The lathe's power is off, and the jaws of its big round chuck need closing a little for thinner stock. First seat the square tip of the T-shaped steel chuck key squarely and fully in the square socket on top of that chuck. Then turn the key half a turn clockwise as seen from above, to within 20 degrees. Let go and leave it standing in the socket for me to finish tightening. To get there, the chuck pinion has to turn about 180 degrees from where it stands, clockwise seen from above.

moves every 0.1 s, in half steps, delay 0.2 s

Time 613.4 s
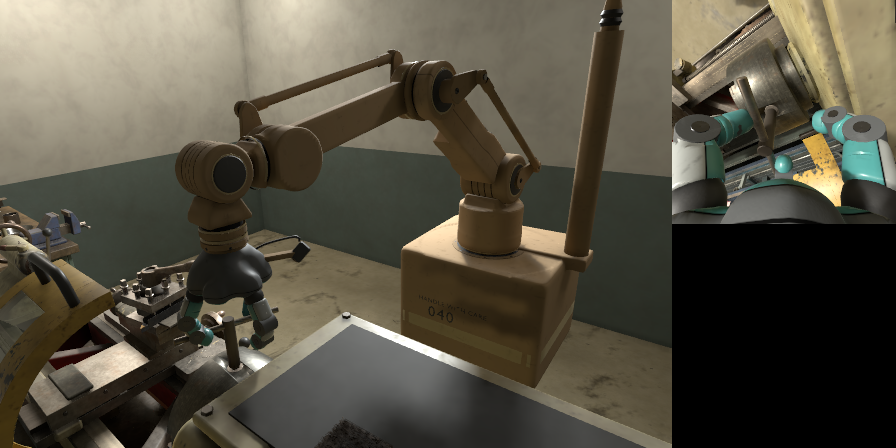C520 R461580378500600499468500405066t500455617i537521617m463522617e538512453

R486502497500588498500t500503500
R484502499500590498500
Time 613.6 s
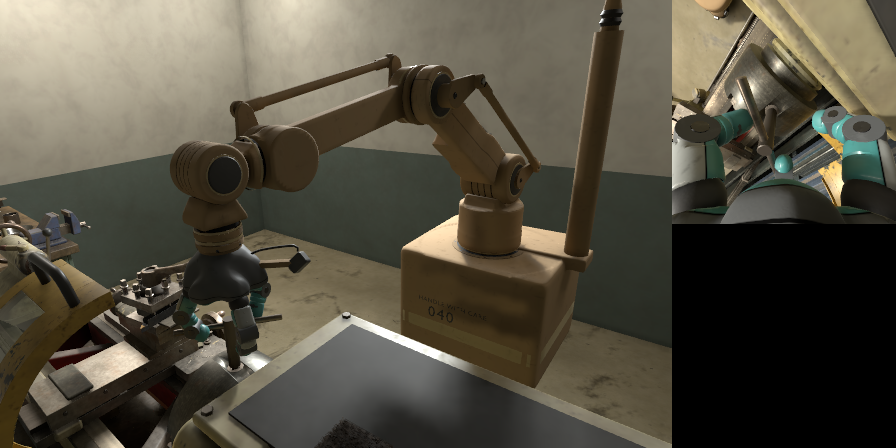C520 R460580377500600500439500420066t500455617i537521617m463521617e537513453

R484502503500590500500t500503500m499500501
R484502505498590500500
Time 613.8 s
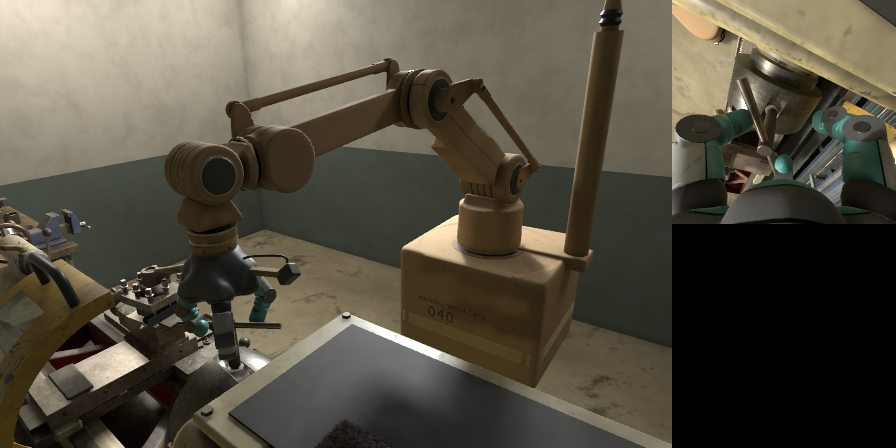C520 R458580376500600500417500444066t500455617i537521617m463521617e535515452

R484502507498590500500t500504499
R487502509500590500500
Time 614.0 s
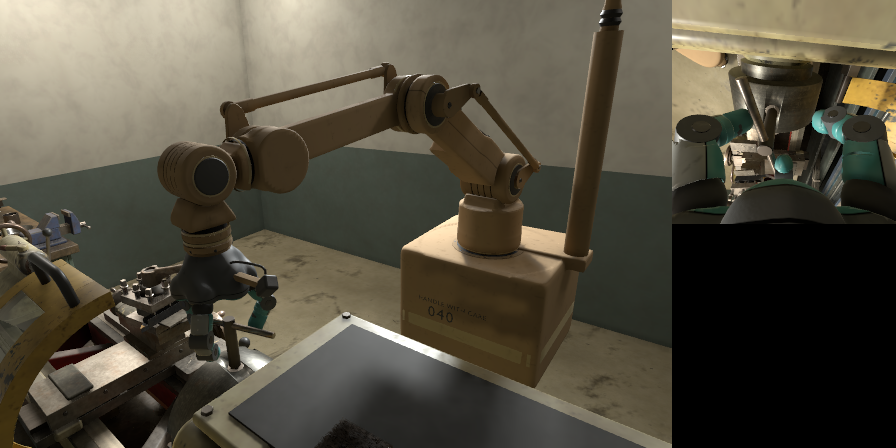C520 R457581377500600500406500466066t500455618i537521617m463521617e535516452

R489502511500590500500
R491502513498588500500
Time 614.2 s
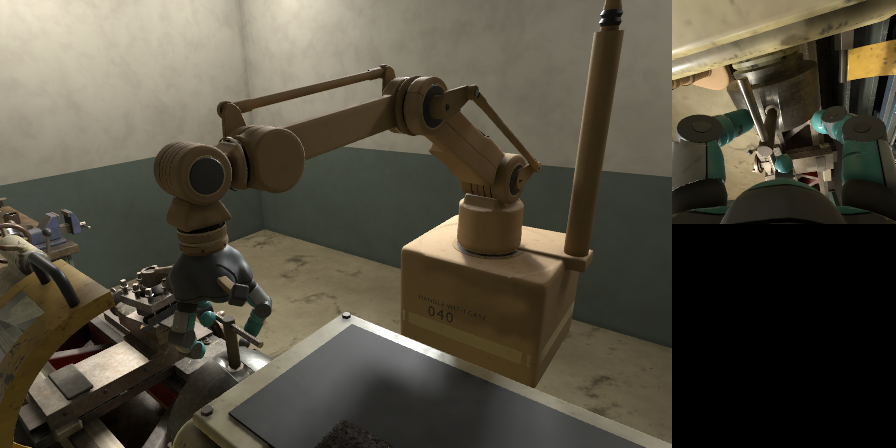C520 R455580377500600500400500498066t500456618i537521617m463522617e534517452

R493502514498588500500
R493502514500590500500
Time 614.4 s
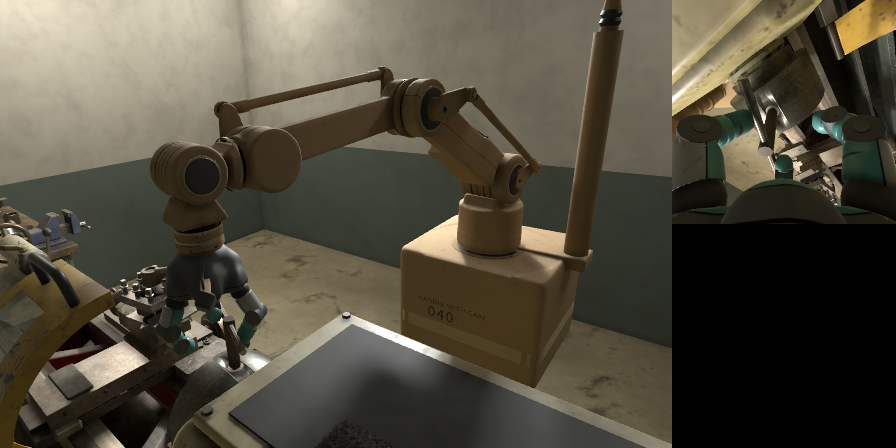C520 R454580379500600500407500538066t500456617i537521617m462522617e533517453

R497502516500590500500
R499502516500588502500
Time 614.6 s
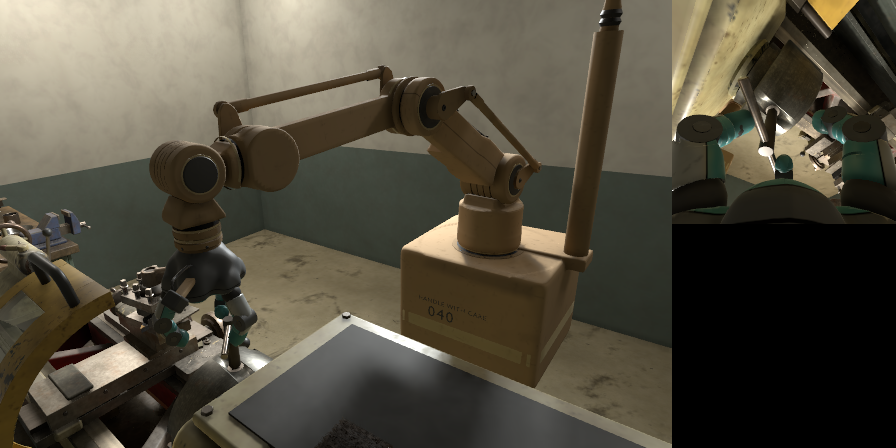C520 R453580380500600500424500565066t500456617i537521617m462522617e533517453

R503502514500582502500
R503502512498572500500
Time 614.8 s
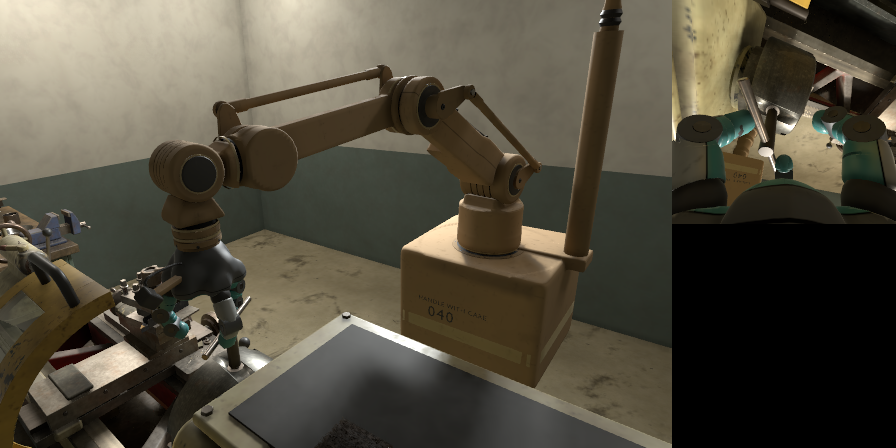C520 R452581382500600500449500586066t500457617i537521617m462522617e533515454

R503502510498556500500
R504502506500542500500
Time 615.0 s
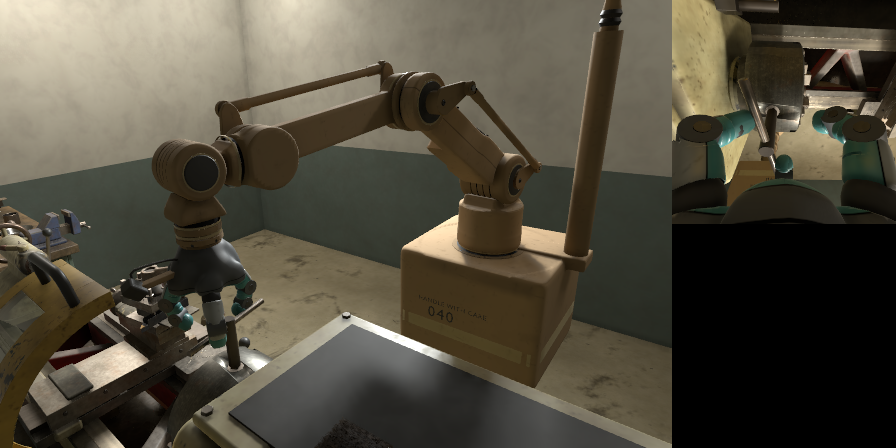C520 R453580383499600501470499595066t500457617i537521617m462522617e534514455

R502502504500528502500m501500500
R502502502500520502500
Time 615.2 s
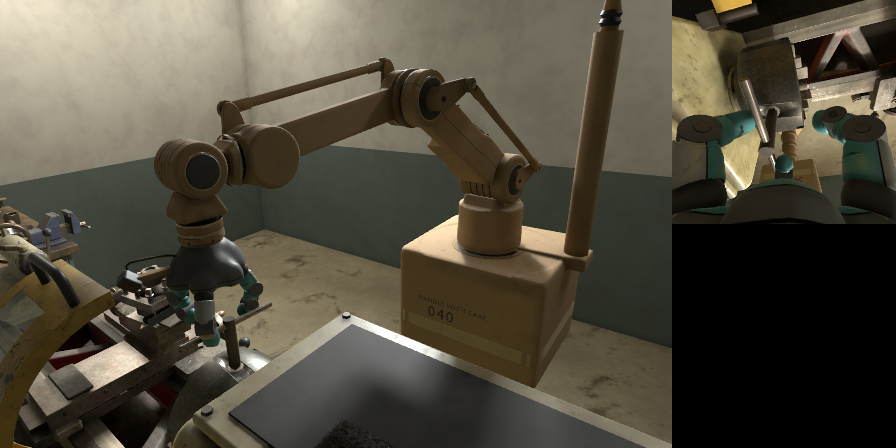C520 R453580384500600500494500600066t500457617i537521617m462522617e534513456

hold
hold
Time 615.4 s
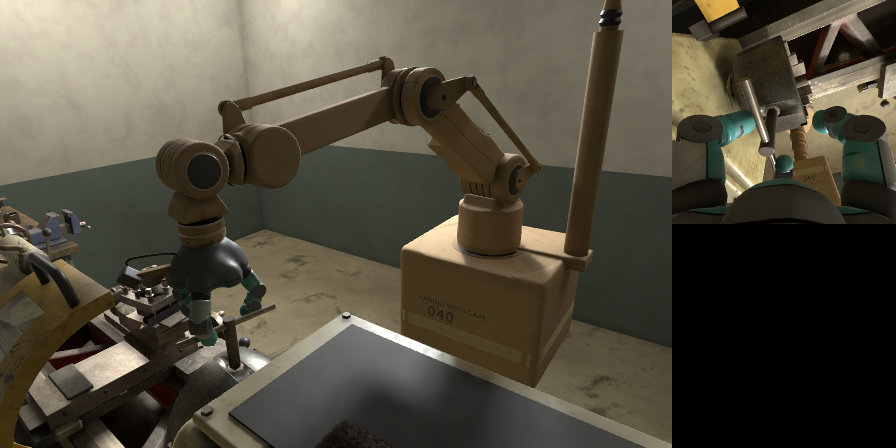C520 R453580385500600500503500600066t500457617i537521617m462522617e534512456

Rm501500500
Rm501500499
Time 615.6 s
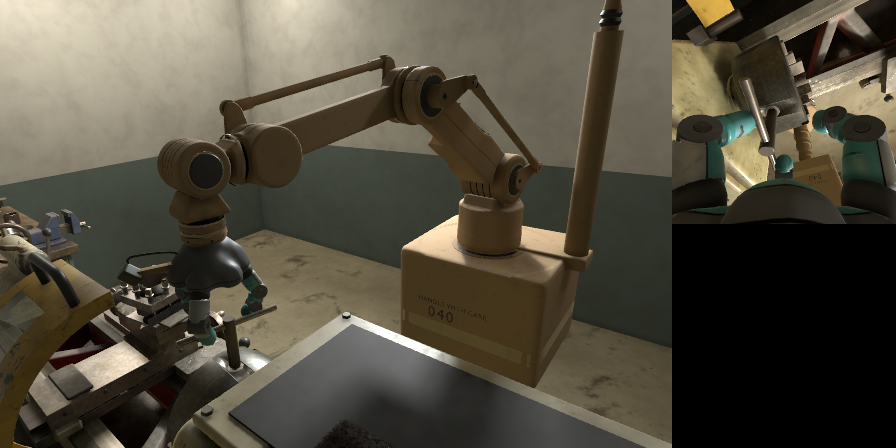C520 R453580385500600500505500600066t500457617i537521617m462522617e534512456

hold
R500500498500494500500
R500498498500486500500
R498494496500484500500
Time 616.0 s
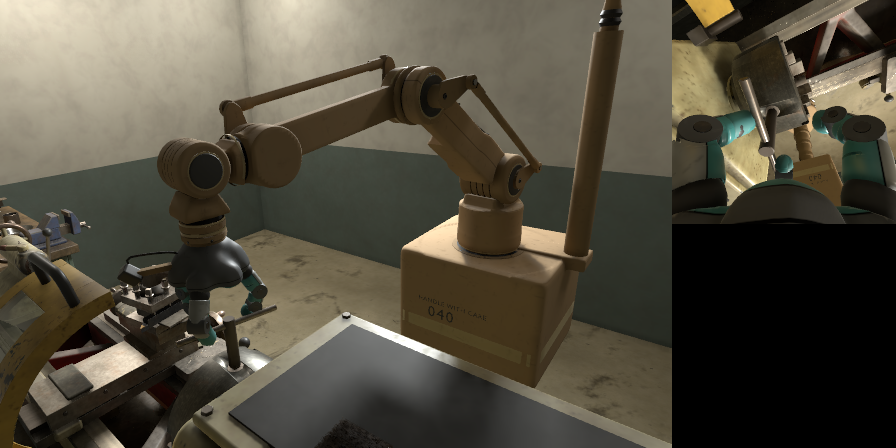C520 R453580385500600500505500600066t500457617i537521617m462522617e534513456

R498482498500484500500t500501500
R500464500500488500500t500499500
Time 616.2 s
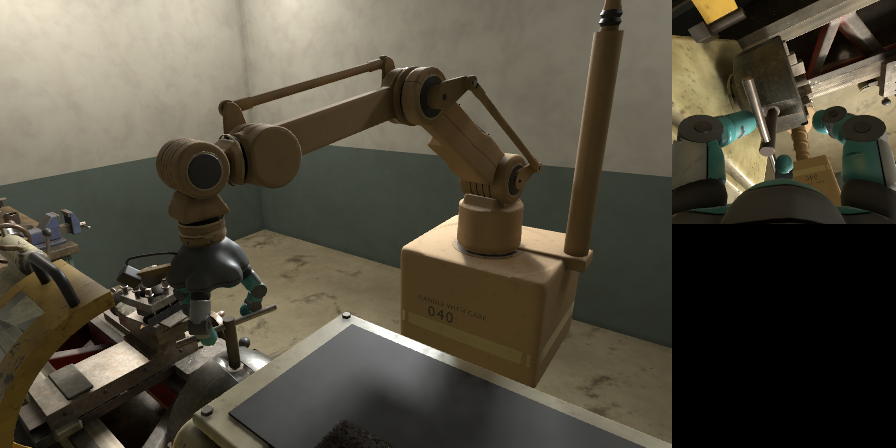C520 R453580384500600500498500600064t500458617i537521617m463522617e534513456

R500444500500492500500t500498501
R502430500
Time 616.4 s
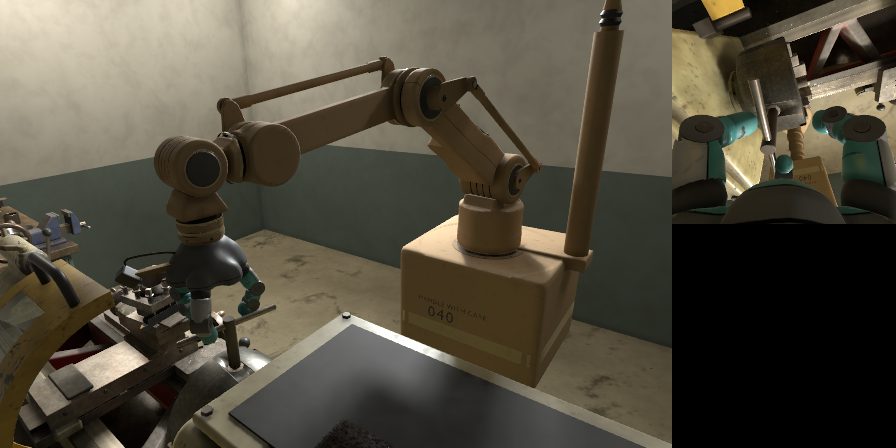C520 R453578384500600500493500600064t500459617i537521617m463522617e534513456

R502424502m500500501
R500432502t500499500
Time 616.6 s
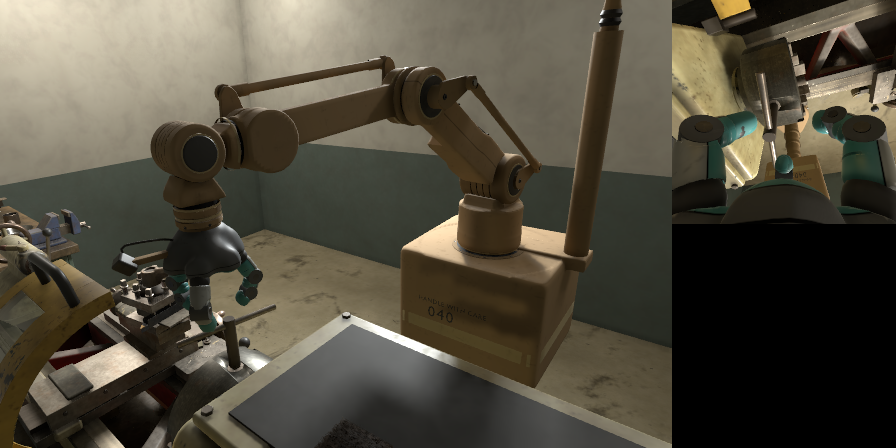C520 R453571384500600500491499600065t500458617i537521617m463522617e535512456

R500446502
R500464500
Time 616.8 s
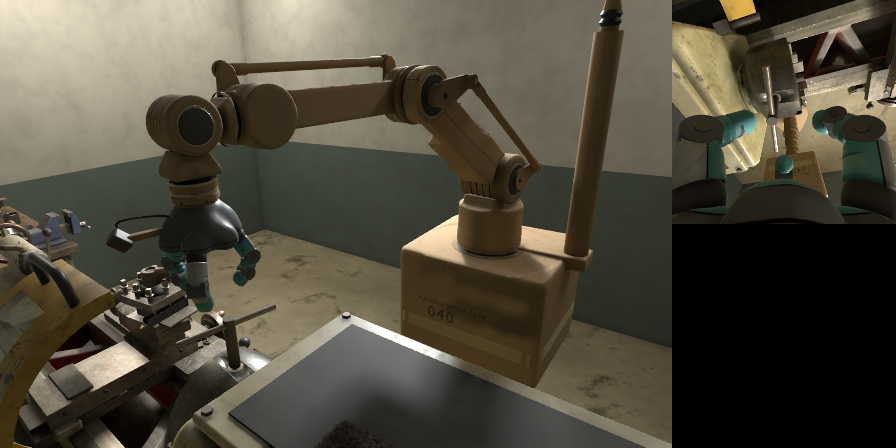C520 R453563384500600500490500600065t500457618i537521617m463522617e535512456

R500478500
R500488500
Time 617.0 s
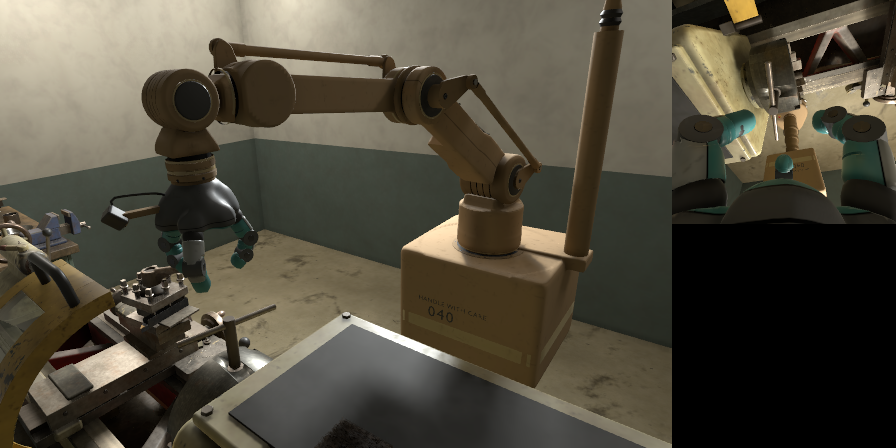C520 R453558384500600500491500600066t500457617i537521617m462522617e534513456

hold
hold
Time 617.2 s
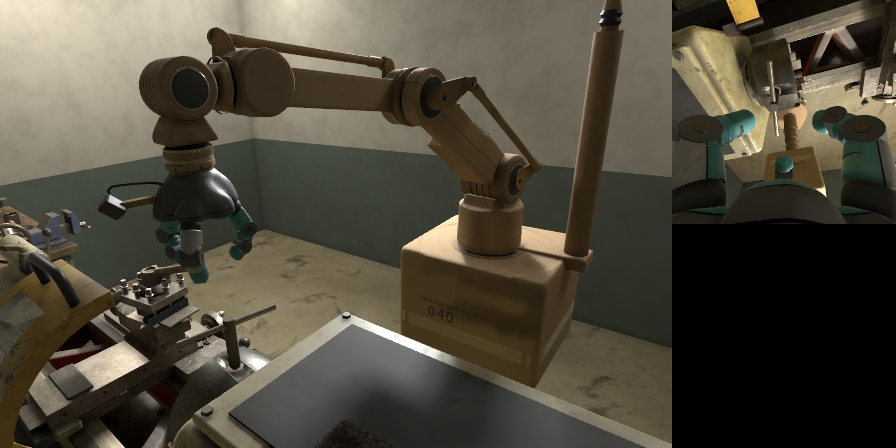C520 R453556384500600500491500600066t500457617i537521617m462522617e534513455

hold
hold
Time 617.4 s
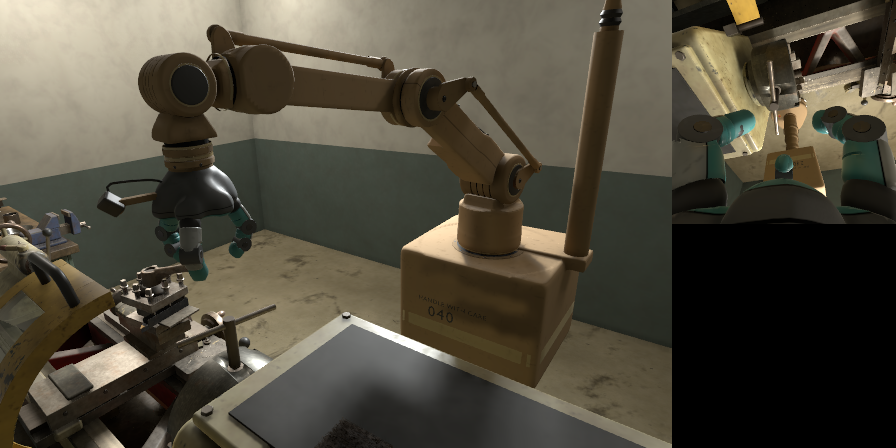C520 R453556384500600500491500600066t500457617i537521617m462522617e534513455

hold
hold
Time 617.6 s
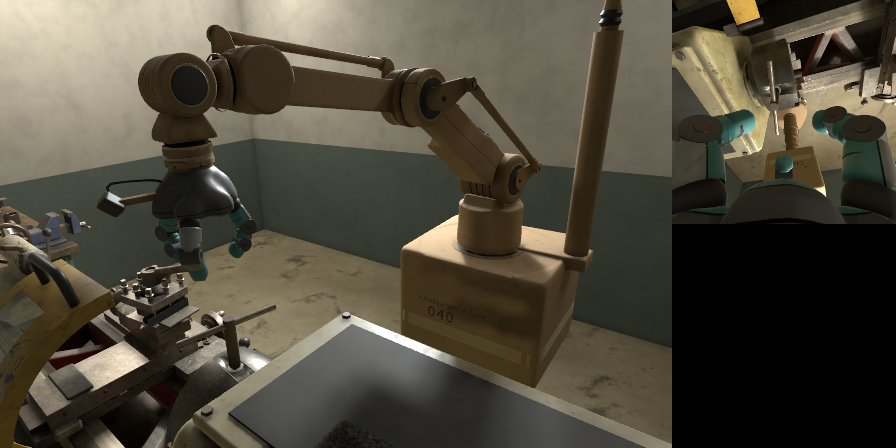C520 R453556384500600500491500600066t500457617i537521617m462522617e534513455

hold
hold
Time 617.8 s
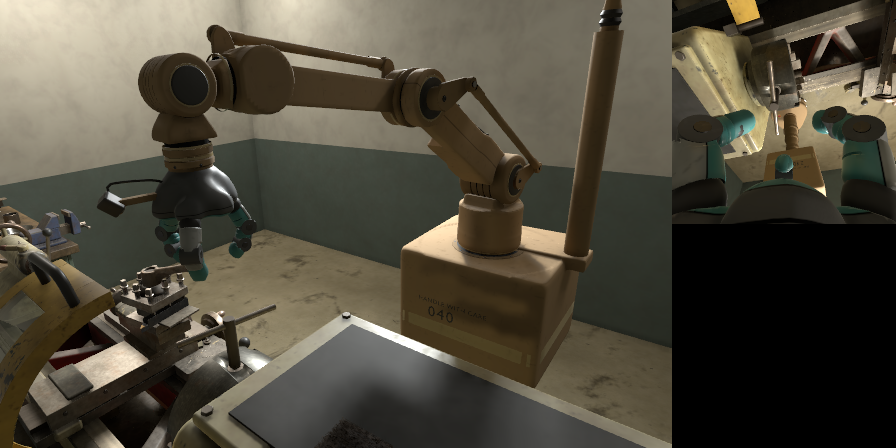C520 R453556384500600500491500600066t500457617i537521617m462522617e534513455

hold
hold
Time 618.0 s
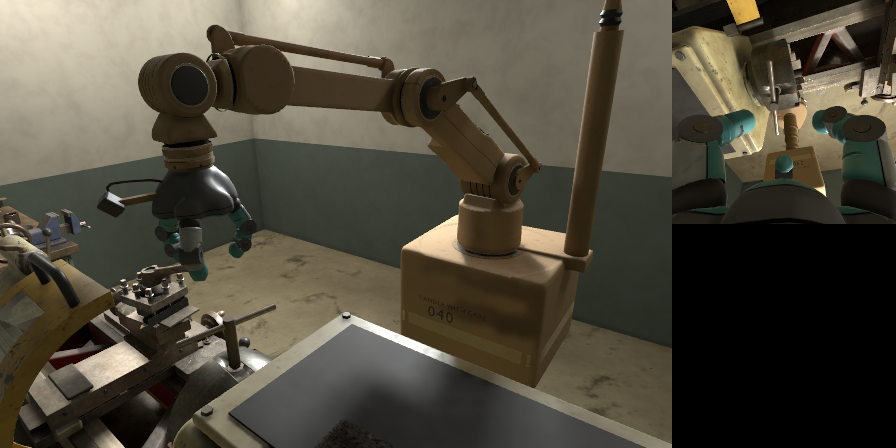C520 R453556384500600500491500600066t500457617i537521617m462522617e534513455

done
